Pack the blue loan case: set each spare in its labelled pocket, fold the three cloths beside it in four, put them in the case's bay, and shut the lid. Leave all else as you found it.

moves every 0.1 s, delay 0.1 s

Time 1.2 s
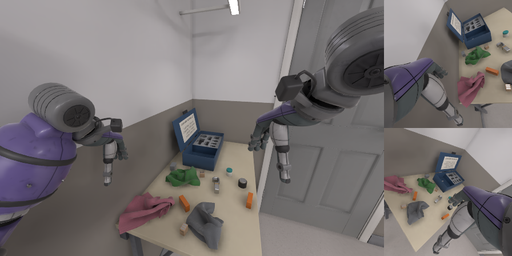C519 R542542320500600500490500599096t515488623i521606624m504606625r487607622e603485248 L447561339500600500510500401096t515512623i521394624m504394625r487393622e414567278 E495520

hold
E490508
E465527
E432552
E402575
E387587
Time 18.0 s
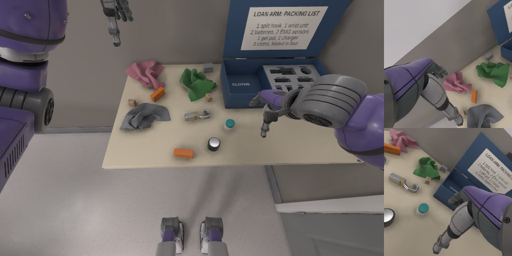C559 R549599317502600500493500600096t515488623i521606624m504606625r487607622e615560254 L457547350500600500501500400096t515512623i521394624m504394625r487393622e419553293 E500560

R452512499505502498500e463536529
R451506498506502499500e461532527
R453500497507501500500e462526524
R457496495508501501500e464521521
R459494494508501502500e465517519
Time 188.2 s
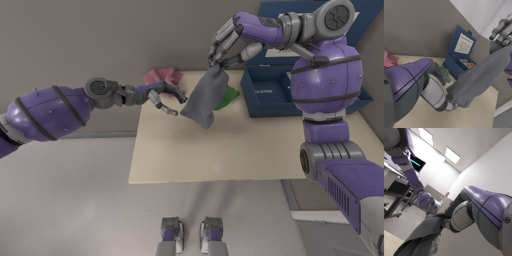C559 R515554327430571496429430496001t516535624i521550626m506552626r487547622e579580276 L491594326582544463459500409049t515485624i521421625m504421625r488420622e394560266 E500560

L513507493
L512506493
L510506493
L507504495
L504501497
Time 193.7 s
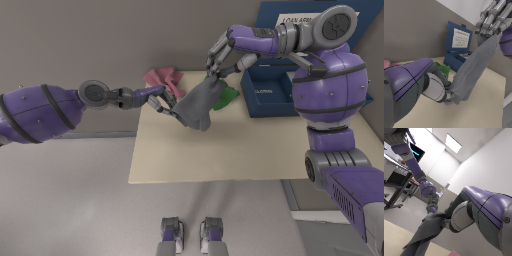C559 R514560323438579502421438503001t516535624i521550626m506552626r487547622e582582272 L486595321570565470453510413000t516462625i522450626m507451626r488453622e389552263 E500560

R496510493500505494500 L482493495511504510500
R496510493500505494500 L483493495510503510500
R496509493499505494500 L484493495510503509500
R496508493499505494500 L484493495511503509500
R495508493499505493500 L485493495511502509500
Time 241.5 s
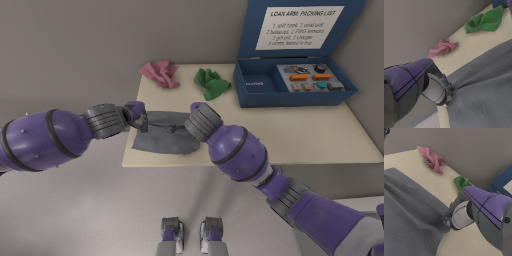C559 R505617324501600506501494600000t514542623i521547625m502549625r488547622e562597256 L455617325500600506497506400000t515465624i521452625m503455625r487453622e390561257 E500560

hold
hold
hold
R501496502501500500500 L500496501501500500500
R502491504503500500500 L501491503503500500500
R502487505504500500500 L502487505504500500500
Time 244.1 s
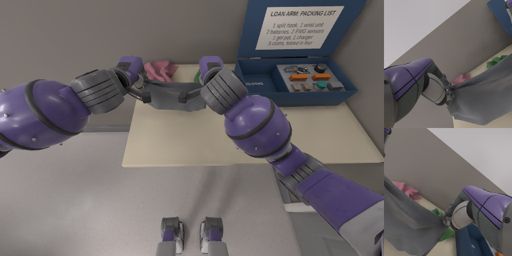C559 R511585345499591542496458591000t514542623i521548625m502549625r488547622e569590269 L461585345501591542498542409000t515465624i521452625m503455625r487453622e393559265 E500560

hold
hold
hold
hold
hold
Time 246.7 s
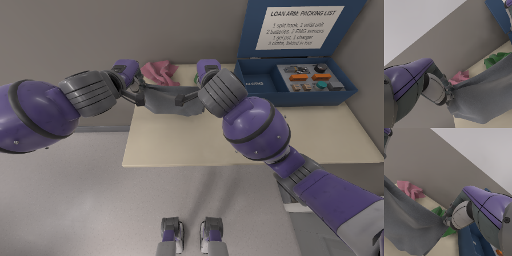C559 R508585339499593536495464593000t514542623i521548625m502549625r488547622e566591269 L458585339502593537496537407000t515465624i521452625m503455625r487453622e390555262 E500560

R492500483495499500500 L492500483495501501500
R492500483495499500500 L492500483495501500500
R493499484495499500500 L492500484495501500500
R493500485495500500500 L493500485495501500500
R494500488496500499500 L495500488496501500500
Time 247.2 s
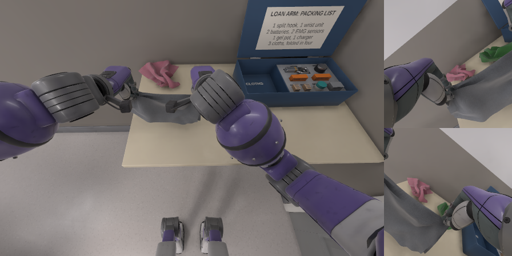C559 R504585330498596528493472596000t514542623i521548625m502549625r488547622e562592268 L454585330502596528495528404000t516465624i521452625m503455625r487453622e385550257 E500560

R496500492497499499500 L496500492497500500500
R498500496 L497500496
R500500499
hold
hold
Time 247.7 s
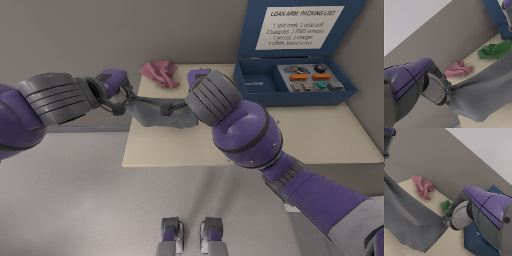C559 R503585328499597525492474596000t514542623i521548625m502549625r488547622e560592269 L453585327502597526495526404000t516465624i521452625m503455625r487453622e384549255 E500560

hold
hold
hold
hold
hold
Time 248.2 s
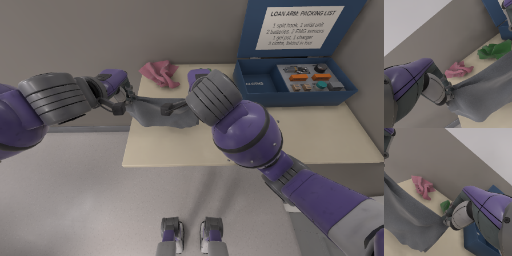C559 R503585328499597526492474596000t514542623i521548625m502549625r488547622e560592269 L453585328502597526495526404000t516465624i521452625m503455625r487453622e384549255 E500560

hold
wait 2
R500502501 L500502501
R499505503 L500505503
R499509505e504500499 L500508505499500500500
R500511507499500500500e505500499 L499511506
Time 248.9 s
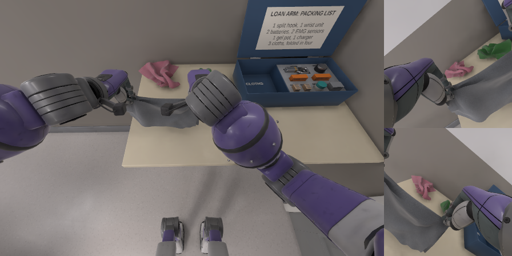C559 R503587329499597525492474596000t514542623i521548625m502549625r488547622e561592268 L453587328501597526495526403000t516465624i521452625m503455625r487453622e384550256 E500560

R500512508e503500498 L499512508
R499513509499500501500e502501498 L499513510499500500500
R499514511499500500500e501500499 L499514511498500500500
R499514513498501500500e499499501 L500514512498500500500
R499514514497501500500 L500514514498500501500
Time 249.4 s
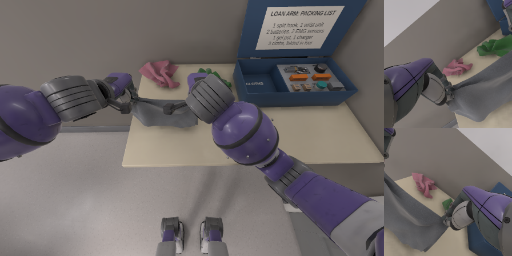C559 R503594334499597523492477597000t514542623i521548625m502549625r488547622e562592268 L452594333502597523495523403000t516465624i521452625m503455625r487453622e386553258 E500560

R499513515497500500500 L499514516498500501500
R500513517498500500500 L499513517497499500500
R500514518498500500500 L500513518497499500500
R499514518497501500500e501493510 L500513519498500500500
R499514519497501500500e505490514 L499514519498500500500
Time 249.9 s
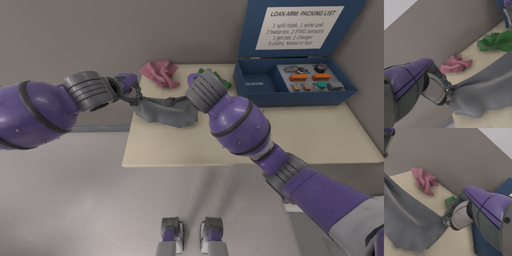C559 R502601342499598518493482598000t514542623i521548625m502549625r488547622e561590271 L452601342501598518495518402000t516465624i521452625m503455625r487453622e391557263 E500560

R500514519498500500500e503491512 L499515518497499500500
R500514517497500500500e499495508 L499515517497499500500
R500514516497501500500i498482491 L500513516497500500500
R500514515497501500500 L500514515497500500500
R500514515497500500500 L500514515498499500500e509502511
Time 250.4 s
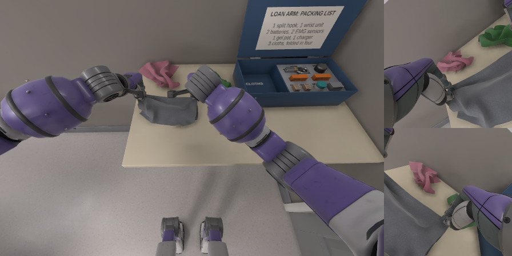C559 R502609352500599512495488599000t514543623i521548625m502549625r488547622e559587276 L452609351501599513496513401000t515465624i521452625m503455625r487453622e396560269 E500560

R500514515498500500500 L500514515498499500500e509502511
R500514515498500500500 L500514515497500500500
R500514514497500500500 L499514514497500500500
R500513514497501500500 L499514514497500500500
R499514514497501500500 L500514514497499501500
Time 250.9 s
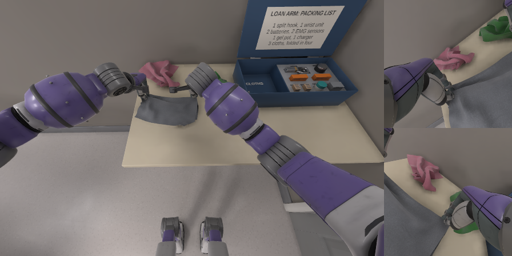C559 R502616359500600507495493600000t514544623i521548625m502549625r488547622e556585279 L451616359501600507497507400000t515465624i521452625m503455625r487453622e402562274 E500560

R499515513497500500500 L500514513497499501500
R500514513498500500500 L500514513497500500500
R500513512498500500500 L500514512497500500500
R500512510497501500500 L500512511
R501509509 L500509508499500500500
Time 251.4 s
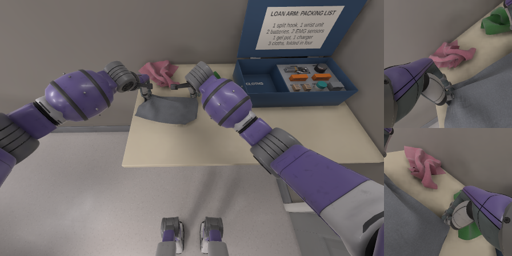C559 R502624366501600502495498600000t513545622i521548625m503546624r488547622e551582283 L452624365500600501497501400000t515465624i521452625m503455625r487453622e408564279 E500560

R500507506499500500500 L500507506499500500500
R500504503m502494497
hold
L500500500
Rm500493496
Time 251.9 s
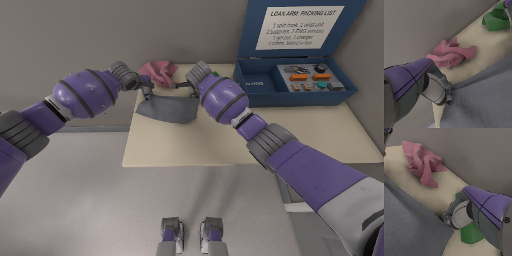C559 R502626368501600500496500600000t514545622i521549625m505547624r488547622e550581284 L451626368500600500497500400000t515465624i521452625m503455625r487453622e410564281 E500560

hold
hold
hold
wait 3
Rt503512495i499491496m501499498r500504500
Rt502505498i500495498m500501500
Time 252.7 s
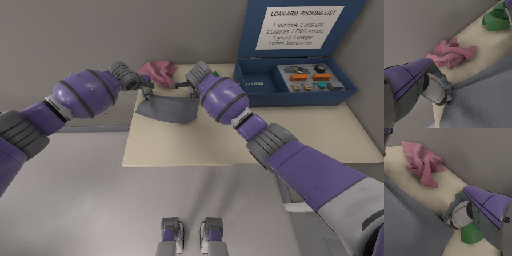C559 R502626368501600500496500600000t514545622i522549625m504546624r488548622e550581284 L451626368500600500497500400000t515465624i521452625m503455625r487453622e410564281 E500560

Rt501501499i500498499m500503501
Rt500497500i499499500m499503501 L500501500
Rt500498500i499497499m500500501r500498500
Rt501507497i498490496m500497499r500496500 L500502500499500500500
Rt503519492i497484493m501493497
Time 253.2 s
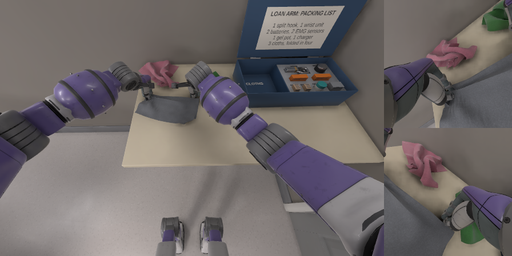C559 R502626368501600500496500600000t514543623i522549625m503549625r488549622e550581284 L451626368500600500497500400000t515465624i521452625m503455625r487453622e410564281 E500560

Rt505527487i497481491m501491495 L500502500
hold
Rt506524488i497482491
hold
Rt505515493i500490495m502496497r500504500
Rt503505498i500497499m502500499
Rt502499500i500501500m502501500 Lt503471488i497518491
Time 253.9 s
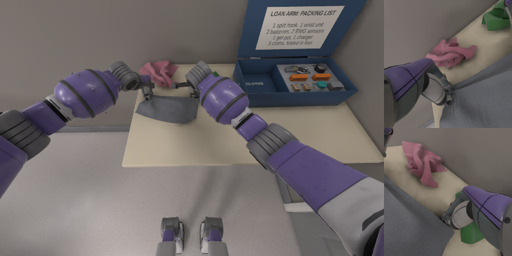C559 R502626368501600500496500600000t513547621i523546624m502549625r488549621e550581284 L452627368500600500497500400000t515465624i521452625m503455625r487453622e410564281 E500560

Rt500495501i498504501m501501500 L499502499t502482493i499508496m501499498r500492501
L499502497t500504500i500486501m500481501r498478501
Ri500502501 L500501496t499521501i500473501m499469502r499474500
L500501497t500526501i499474500m500469501r500477499
Ri501502501 L500500497t500519500i498478498m502479499r502487499
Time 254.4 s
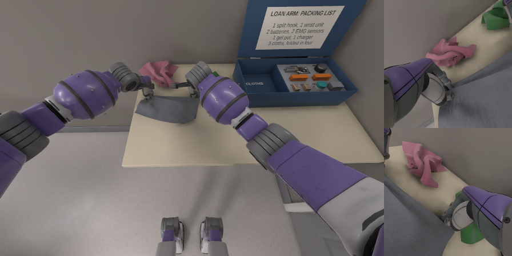C559 R502626368501600500496500600000t512544622i522548625m504551625r488551622e550581284 L451627366500600500497500400025t515474624i522434626m502434626r486431623e410564280 E500560

L499501497t500508500i499490499m503486498r502493499
Rt500498500 L499501497t500503500i500496500m503491499
Rt500498500 L500500498i500500501r500498500
L500500497m501498500
L500500497t500498500m499498500r500501500
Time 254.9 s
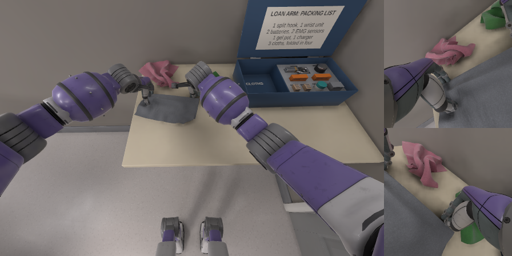C559 R502626368501600500496500600000t513544621i523550626m504550625r488551622e550581284 L451627365500600500497500400055t515487624i521420625m506414624r488420622e409565279 E500560

L500501497t500492500i500503500m498501501r500502500
L500501497t501485498i500506499m498504500
L500502497t501482497i500509499m499506500
L500502497t501487498m500505500r500502500
Rt501504499i499494498m500496499r500496500 L500501497t500496500m500504500r500504500
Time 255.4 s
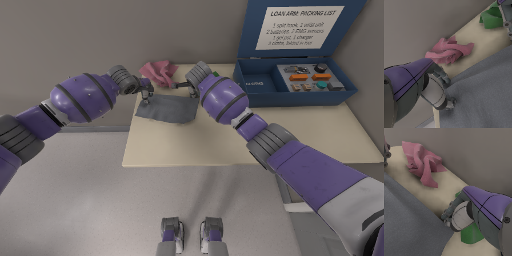C559 R502626368501600500496500600000t513543621i523550626m504550625r488551622e550581284 L451627363500600500497500400034t516472622i521427625m504418624r488422622e408565278 E500560

Rt502515494i498487494m500492497 L500502497t500502501m500503500r500505500
Rt504525488i497481491m501490495 L500502497r500505500
Ri495485492m502491495 L500502496t499504501r500504500
Rt504520490i496489494 L499502496t499504501i500499500
Ri498486493 L499502497t500505502m500501501
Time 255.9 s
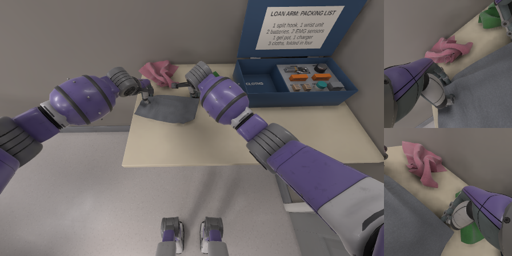C559 R502626368501600500496500600000t512550620i520544623m502549625r488547622e550581284 L451627362500600500497500400030t515470623i521429625m504421625r488429622e407565277 E500560

hold
Ri500488494m501492495r500504500 L500502499t500504501
Rt502508496i500495498m501495497 Li500500501r500501500
Rt502503498i502498499m501497498
Rt501495501i504503501m501499499
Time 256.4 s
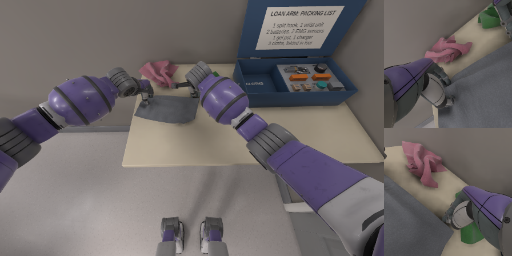C559 R502626368501600500496500600000t512551620i521546624m502551625r488550621e550581284 L451627361500600500497500400033t515473624i521428625m504422625r488430622e407565277 E500560

R500499500t499492502i502505502m500499500 L499502499
R501495501t498487502i502510503m500506501r499506501 L499499499
R501491502500499500500t498477503i503519505m499513502r500511500 L500495499
R501486502500497500500t498470503i503527504m499520502r500522501 L500490500
R502483502500495500500t500477501i501522502m501518500r500517500 L500486501
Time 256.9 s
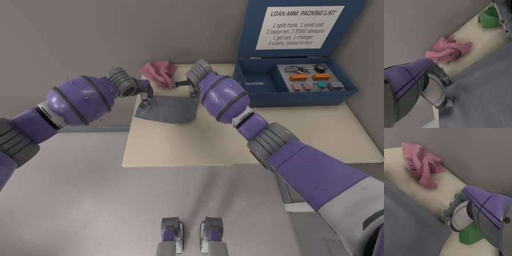C559 R502624368501600500494500600008t512535622i525557627m502559626r487559622e551580285 L451626361500600499497499400034t515475624i521428626m504422625r488430622e406564277 E500560

R502482501500491500500t501488500i499513500m501512499 L499484500500502500500t500506501i500497500m500503500r500495500
R502483499500487500500i498508499m501507499r500505499 L499484499500505500500t500511501i500493500m500498500r500490500
R502484497500486500500t502499501i498506497 L498485498500507500500t500510500
R503483497500485500500i498502497 L496484497500507500500
R502484496499485500500i499503497m501500500e516492505 L494484496500507500500
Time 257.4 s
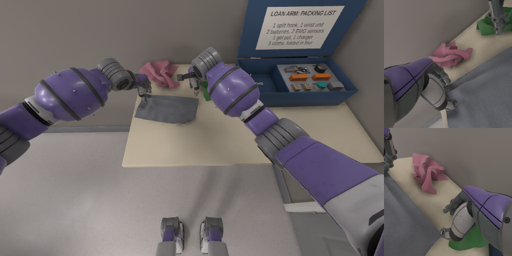C559 R503615368501600500475500597041t513518623i523572629m503575626r487575622e557578287 L451618360500600500490500401048t515485625i521422626m504421626r488421622e402560276 E500560

R502486494499485500500t501501501e515492504 L493485495500507500500
R503487493500485500500 L492486494500507500500
R503487492500485501500 L491485493500507499500
R502490490499485501500t501501501i499500499 L491486492500506499500
R503491489499485500500 L489486492500506500500
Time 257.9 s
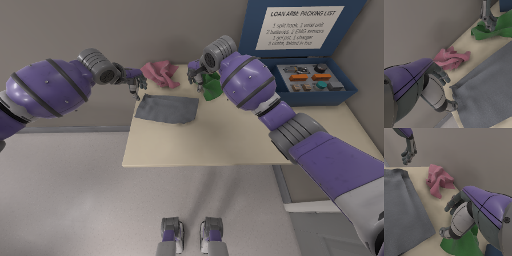C559 R504607364500600500449500586041t514519624i522575626m504575626r487575622e564575288 L446610357500600500477500403050t515486624i521421626m504420626r488420622e396555272 E500560

R503493488500486500500 L489488491500506500500
R503495489500487500500 L489490491500506500500
R502497490499490500500 L491492493499505500500
R501498493499493500500 L493494495499503500500
R501499496500496500500 L496497497500502500500
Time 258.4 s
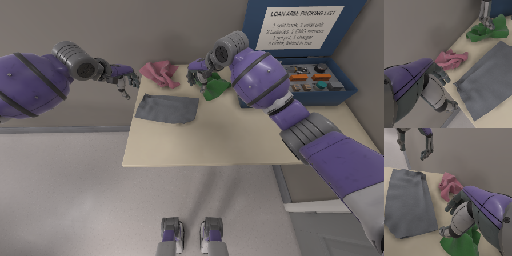C559 R506604359501600500431500572040t515519625i521574625m504575626r487575622e569574287 L441604353500600500468500405050t515486624i521421626m504420626r488420622e391551268 E500560

hold
R500500500
hold
R498501500500499500500
R489502498500494500500
R479505496500488500500
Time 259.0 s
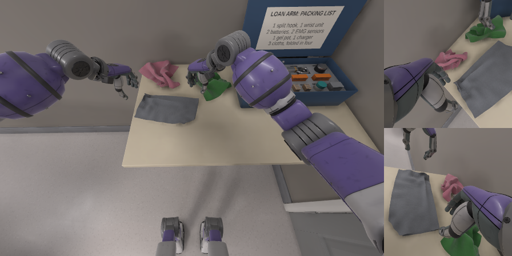C559 R505604358501600500428500569040t515519625i521574625m504575626r487575622e568574287 L440604352500600500466500406050t515486624i521421626m504420626r488420622e390551267 E500560

R474507495500485500500
R474509495500485500500
R475511495500485500500
R475513496500485500500
R476514497500485500500
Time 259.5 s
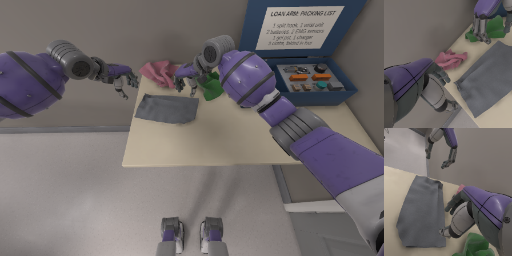C559 R492609355501600500412501547040t515519625i521574625m504575626r487575622e559573291 L440604352500600500467500406050t515486624i521421626m504420626r488420622e390551267 E500560

R476515497500485500500
R476518497499487500500
R477519498500489501500
R477523498500489501500
R479524498500490500500
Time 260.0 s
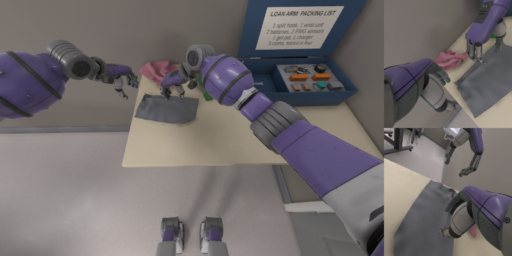C559 R479618354500600500403500524040t515519625i521574625m504575626r487575622e546571293 L440604352500600500467500406050t515486624i521421626m504420626r488420622e390551267 E500560

R487515498500494500500
R496505499
R500500500
hold
R500500500
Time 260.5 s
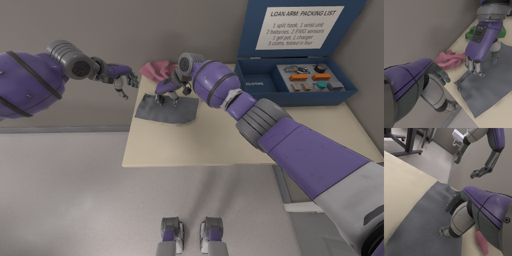C559 R474624353500600500401500517040t515519625i521574625m504575626r487575622e541570293 L440604352500600500466500406050t515486624i521421626m504420626r488420622e390551267 E500560

R500504500
R500507500e500498502
R500509500e500497502
R501508501e500498502
R500506500
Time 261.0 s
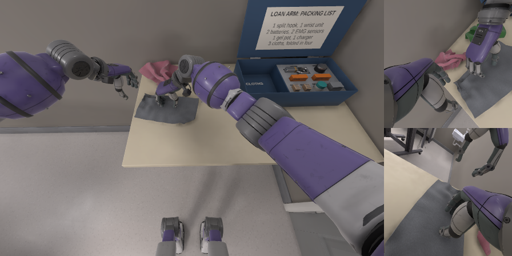C559 R475627353500600499401500517040t515519625i521574625m504575626r487575622e541569293 L440604352500600500467500406050t515486624i521421626m504420626r488420622e390551267 E500560

hold
hold
hold
R500503500m500500499
hold
R501504500t500500499
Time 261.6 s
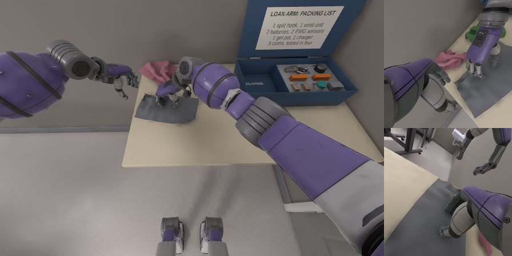C559 R474627354500600500401500517040t515519624i521574625m504574625r487575622e541569294 L440604352500600500466500406050t515486624i521421626m504420626r488420622e390551268 E500560

hold
Rm500500501
Rt500501500
R501503499500500499500
hold
Ri499501500m500501500
R501504500
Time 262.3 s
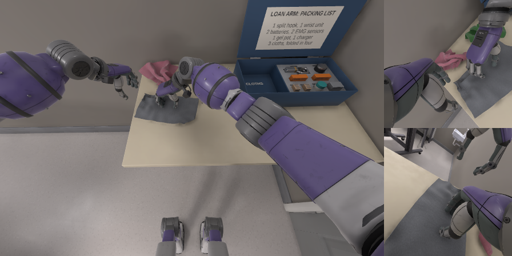C559 R474627354500600500401500517040t515519624i521574625m504574625r487575622e541569294 L440603352500600500466500406050t515486624i521421626m504420626r488420622e390551268 E500560

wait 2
Rt500501501
Rt500504500i500496500m500496500r500495500
Rt500505500
Rt500505500m500496500r500495500
Rt500505500i500496500m500496500r500495500
Ri500496500m500496500r500495500
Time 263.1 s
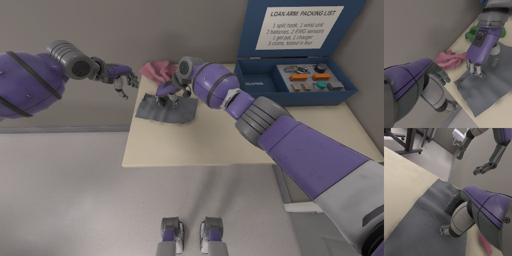C559 R474627354500600500401500517032t515523624i521570625m504570625r487569622e541569294 L440604352500600500466500406050t515486624i521421626m504420626r488420622e390551268 E500560

Rt500505500i500496500m500496500r500495500
Rt500505500i500496500m500496500r500495500
Rt500505500i500496500m500496500r500495500
Rt500505500i500496500m500496500r500495500
Rt500506500i500496500m500496500r500495500
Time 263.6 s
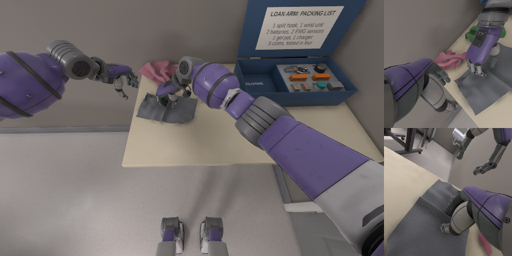C559 R474627354501600500401500517022t515527625i521564625m504564625r487561622e541569294 L440604352500600500466500406050t515486624i521421626m504420626r488420622e390551268 E500560

Ri500496500m500496500r500495500
R500503499t500506499i501496500m500496500r500495500
Rt500506499i501496500m500495500r500495500
R501504499t500506500i500496500m500495500r500495500
Ri500496500m500495500r500495500
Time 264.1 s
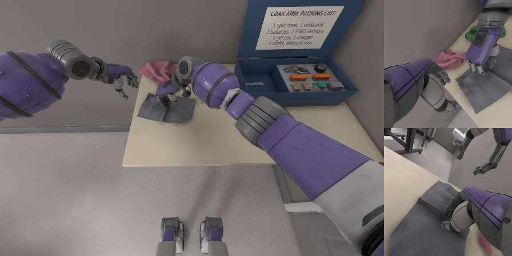C559 R474627354500600500401500517009t515534624i521559625m504557625r487553622e541569294 L440604352500600500466500406050t515486624i521421626m504420626r488420622e390551267 E500560

Rt500505500i500495500m500495500r500495500
Rt500507500i500495500m500495500r500495500
Rt500504500i500494500m500494500
Rt500503499i500494500m500499499
Ri500493499
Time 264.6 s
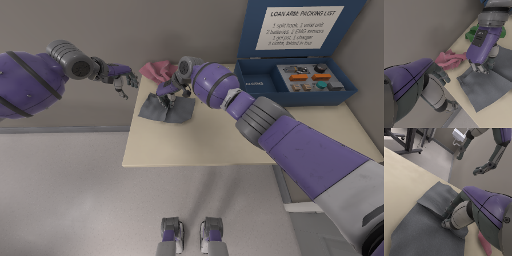C559 R474627354500600500401500517004t515534626i521553626m504554626r487547622e541569294 L440604352500600500467500406050t515486624i521421626m504420626r488420622e390551268 E500560

Rt500508498i500497499m500497499
R501504499t501515496i499495497m500495498
Rt502521494i499492497m500493498
Rt502525492i499490496m501493497
hold
